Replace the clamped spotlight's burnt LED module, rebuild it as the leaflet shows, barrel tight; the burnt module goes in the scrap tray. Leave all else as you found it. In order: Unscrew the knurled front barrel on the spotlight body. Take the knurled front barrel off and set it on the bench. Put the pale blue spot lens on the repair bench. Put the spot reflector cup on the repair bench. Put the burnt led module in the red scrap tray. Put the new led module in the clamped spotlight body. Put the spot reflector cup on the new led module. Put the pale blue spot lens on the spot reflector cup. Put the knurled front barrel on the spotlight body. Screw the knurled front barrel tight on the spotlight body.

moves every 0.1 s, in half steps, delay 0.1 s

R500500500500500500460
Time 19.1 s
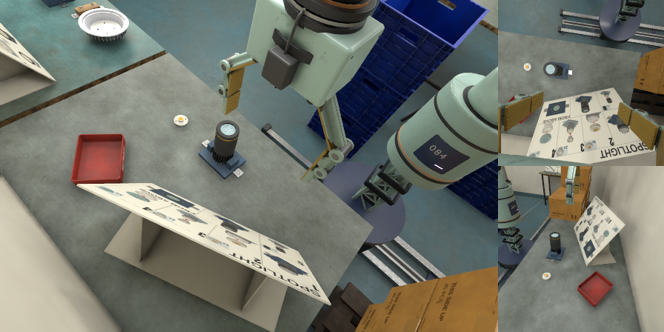C557 R527596322500600500574500433176e621453360

R498502503500516500460
R495504511500540500460
R490510525500562500460
R486514537500574500460
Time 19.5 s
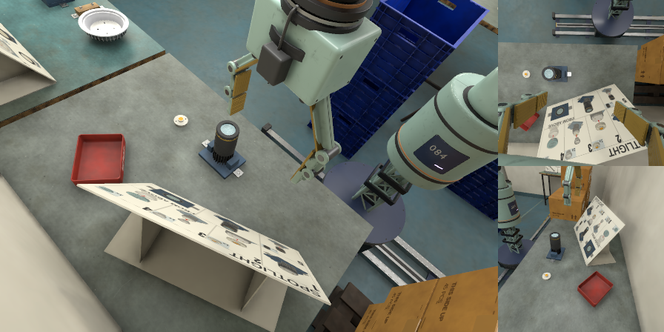C557 R526597323500600500561500421155e621453361

R482520549500578500460
R478526558500582500460
R475532566500586500460
R471538571500588500474
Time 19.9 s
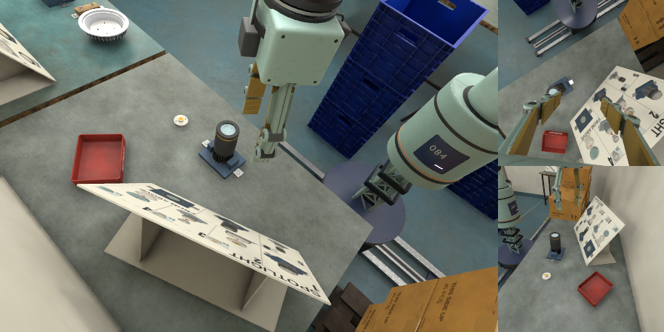C557 R523601332500600500515500401104e617454365

R473540569500586500500
R474542567502584501500
R476546564502580501500
R475552559502576501500
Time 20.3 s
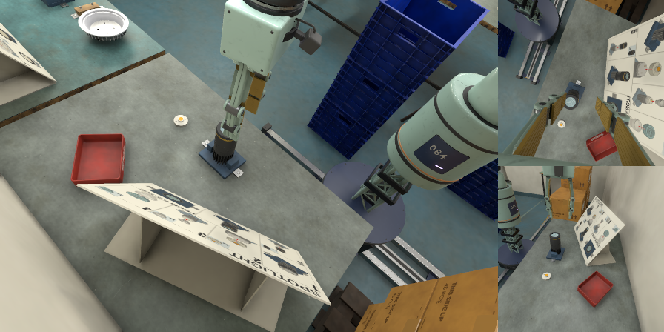C557 R517610348501600499448500415078e611458372

R479552549502564501500
R484548536503550502500
R492542521503530502500
R496534512
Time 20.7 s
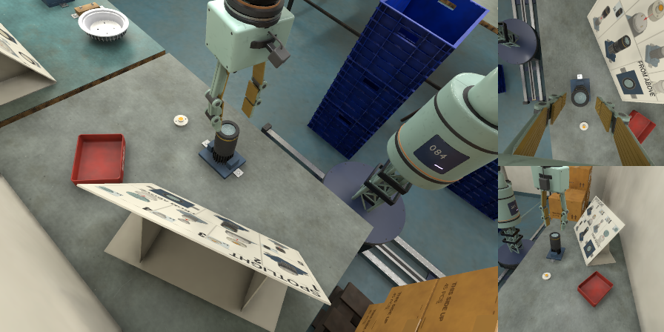C557 R513620357501600500417501444078e604463376

R499522504500502503500
R499514502
R500508500
hold
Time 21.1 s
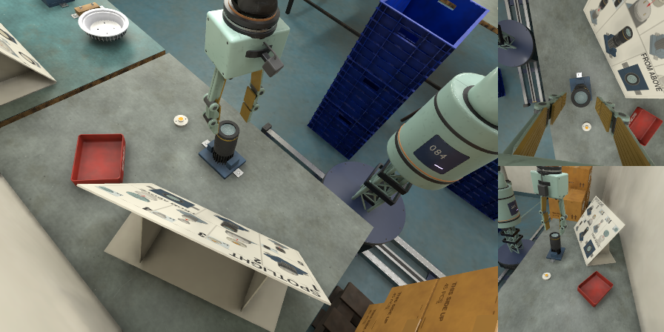C557 R513625358500600500416500446078e602465377

hold
hold
R500514500500524500500
R500530500500548500500
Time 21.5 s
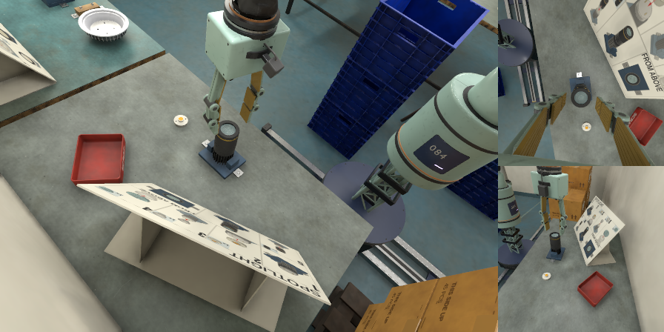C557 R513625358500600500415500447078e602465376

R500550500500552500500
R500556500500540500500
R500552500500522500500
R500540500
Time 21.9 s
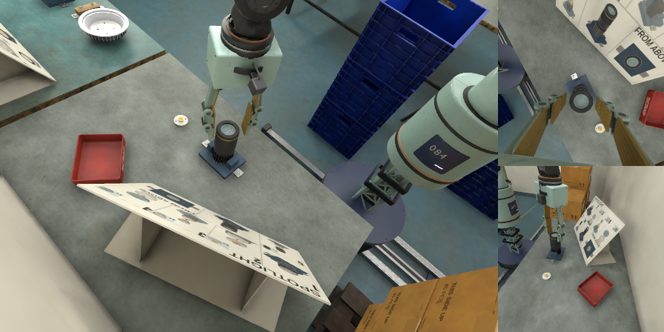C557 R513635358501600500403501477078e598470376

R500520500
hold
hold
hold
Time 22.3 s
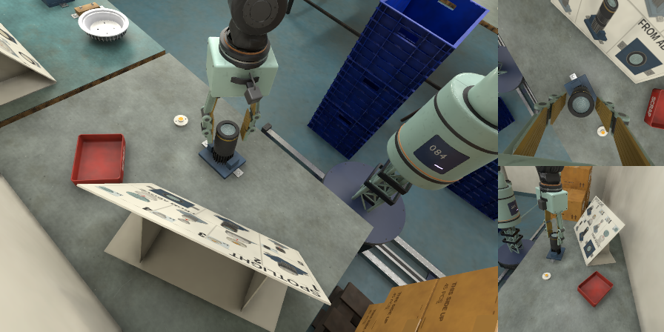C557 R513639358500600500402500478078e596473375

R500500500500500500460
R500500500500500500460
R500500500500500500460
R500500500500500500460
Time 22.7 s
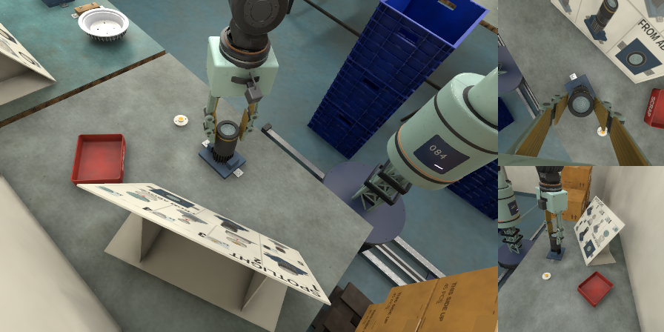C557 R513639358500600500402500478060e596473375

R501500498500500500490
R501500498500500500490
R500500500500500500490
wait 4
R501500498500466500500
R501500498500430500500
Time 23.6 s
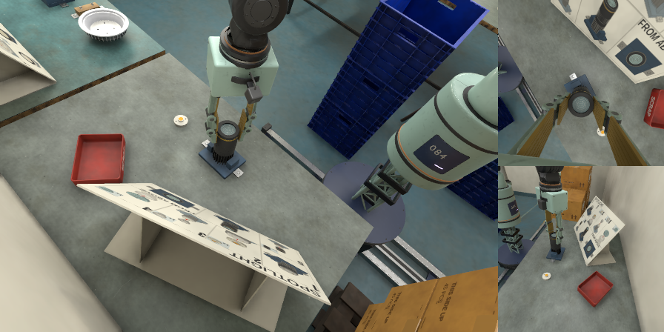C557 R513639358500600500402500478057e596473375

R500500500500412500500
R500500500500412500500
R500500500500412500500
R501500498500412500500
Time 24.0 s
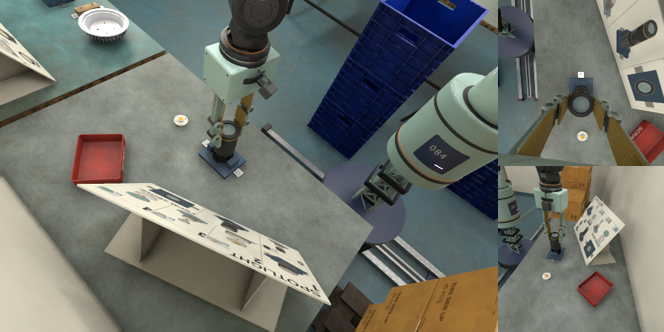C557 R513639358500600500428500431057e596473375

R501500498500414500500
R500500500500414500500
R500500500500414500500
R500500500500414500500
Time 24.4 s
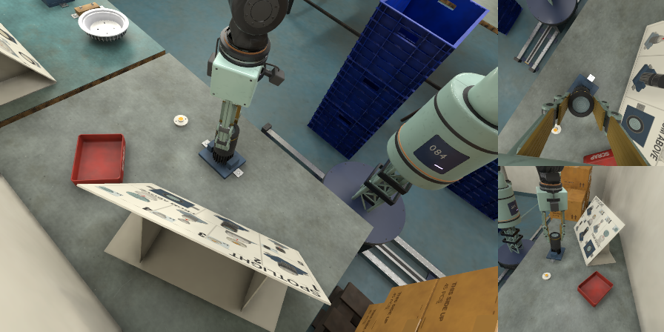C557 R513639358500600500482500402057e596473375

R500500500500414500500
R500500500500414500500
R500500500500414500500
R500500500500414500500
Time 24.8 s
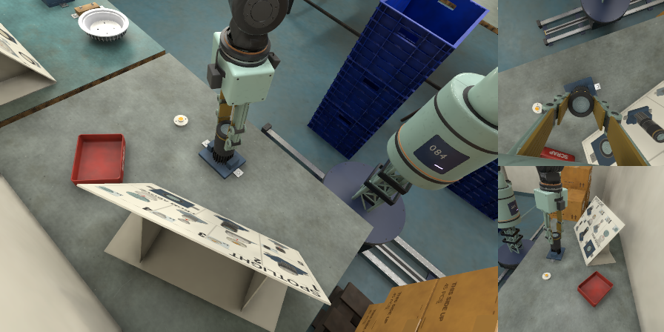C557 R513639358500600500543500410057e596472375

R500500500500412500500
R500500500500414500500
R500500500500414500500
R500500500500414500500
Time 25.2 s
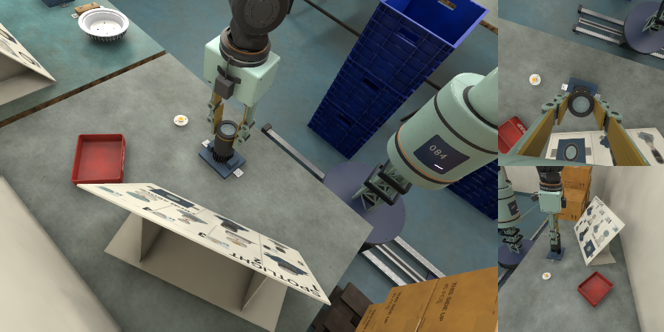C557 R513639358500600500588500452057e596472375

R500500500500414500500
R500500500500414500500
R500500500500414500500
R500500500500414500500
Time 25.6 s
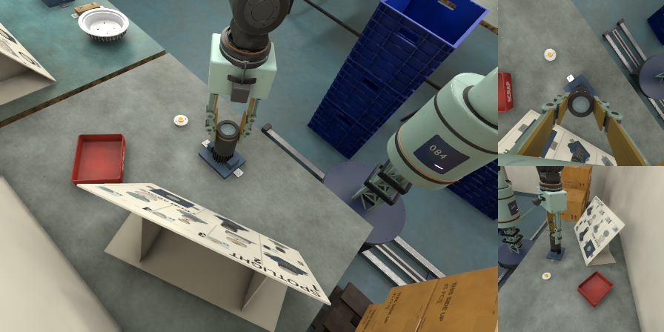C557 R513639358500600500599500511057e596472375

R500500500500414500500
R500500500500414500500
R500500500500414500500
R500500500500414500500
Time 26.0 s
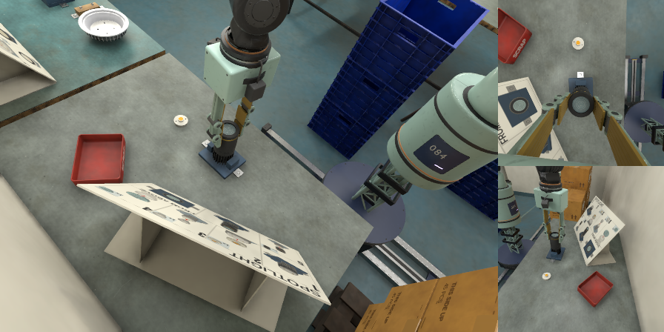C557 R513639358500600500574500567057e596472375

R500500500500414500500
R500500500500412500500
R500500500500428500500
R500500500500462500500
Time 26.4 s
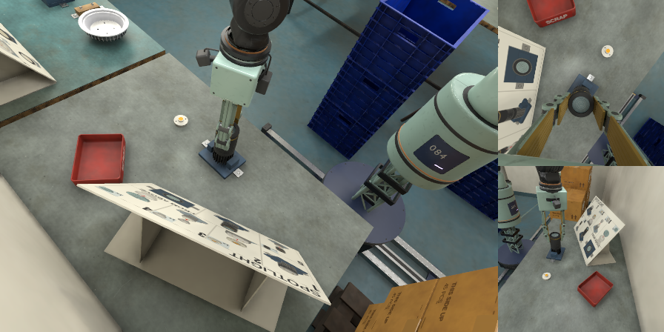C557 R513639358500600500521500598057e596472375

hold
hold
R500500500500500500510
hold
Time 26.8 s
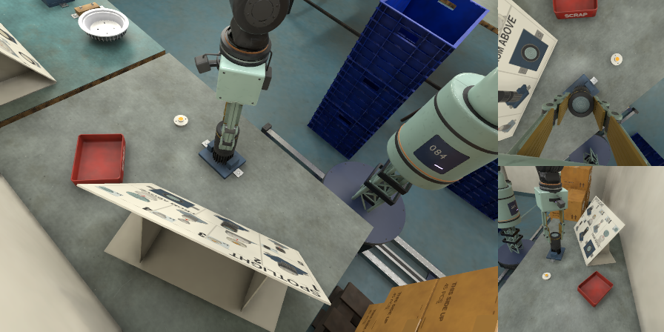C557 R513639358500600500504500600057e596472375

hold
hold
hold
hold
R500500500500536500500
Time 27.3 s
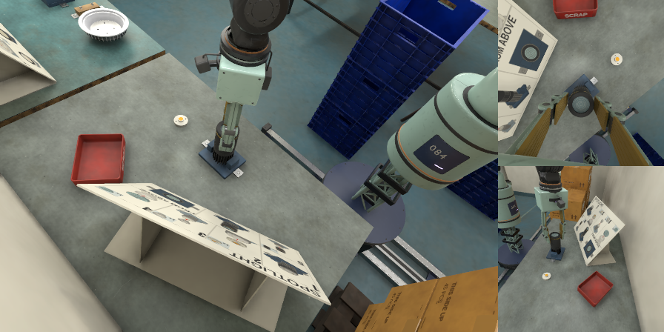C557 R513639358500600500504500600068e596472375

R500500500500570500500
R500500500500588500500
R500500500500588500500
R500500500500586500500
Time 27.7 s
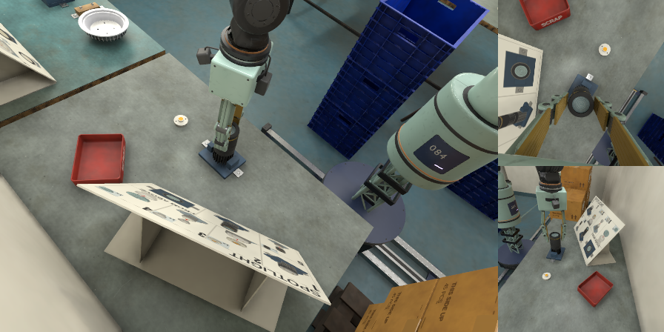C557 R513639358500600500542500591068e596472375

R500500500500586500500
R500500500500586500500
R500500500500588500500
R500500500500588500500
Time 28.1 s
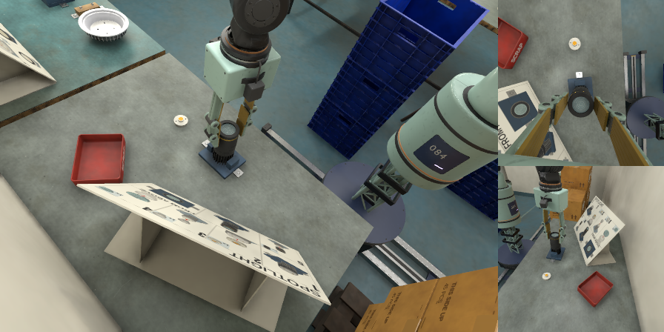C557 R513639358500600500583500556068e596472375

R500500500500586500500
R500500500500586500500
R500500500500586500500
R500500500500586500500
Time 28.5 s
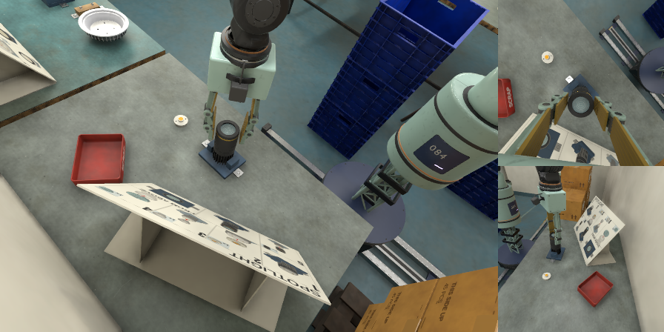C557 R513639358500600500599500488068e596472375

R500500500500586500500
R500500500500586500500
R500500500500588500500
R500500500500588500500
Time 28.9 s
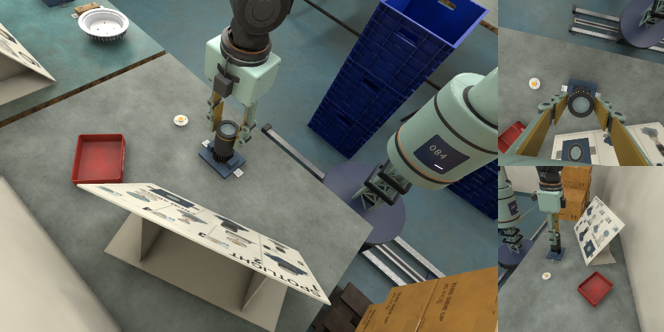C557 R513639358500600500579500439068e596472375

R500500500500586500500
R500500500500586500500
R500500500498586499500
R500498500498588499500
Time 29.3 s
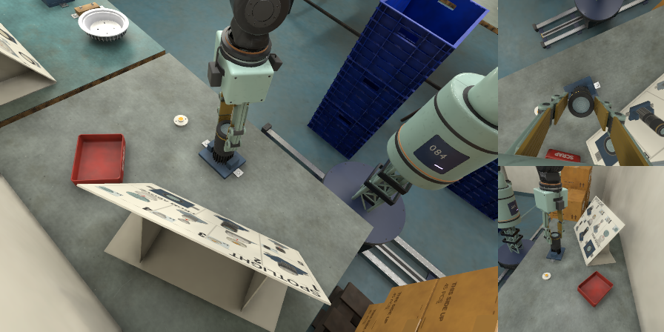C557 R513639358500600500520500402068e596472375

R500498500500586500500
R501500498500586500500
R501500498500586500500
R500500500500586500500
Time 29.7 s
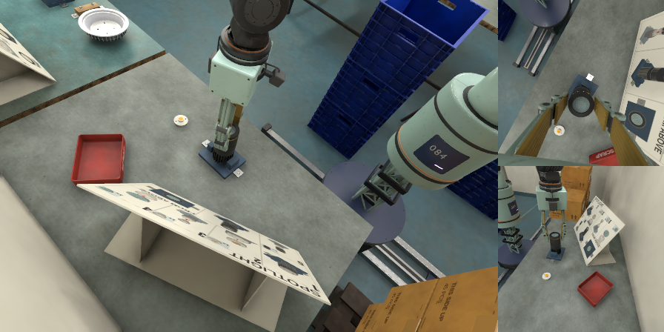C557 R513638358500600500459500409068e596472375

R500500500500586500500
R500500500500588500500
R500500500500588500500
R500500500500586500500
